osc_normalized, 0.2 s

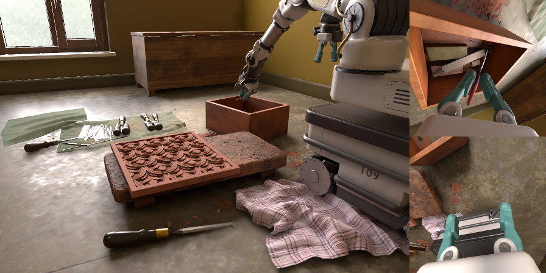R 417 -108 347, 0 0 -100, 0 -100 0, 72. L 655 83 186, 50 -11 -86, 86 21 47, 8. Camera -360 810 457, 83 -44 -35, -47 -88 -1

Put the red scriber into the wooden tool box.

[0.000, 0.000, 0.000, 0.000, 0.000, 0.000, -1.00, 0.052, -0.106, -0.050, -0.001, -0.009, 0.010, 0.84]
